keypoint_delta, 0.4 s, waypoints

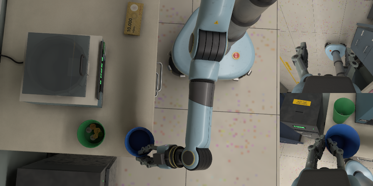R 16 1011 -96, -66 75 -4, -12 -5 99, 4. L 678 1000 -121, 0 100 0, -100 0 6, 104. Camera 1135, 1 99 11, 100 -1 0

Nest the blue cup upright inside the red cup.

R499501501503500479498498521 L500500500
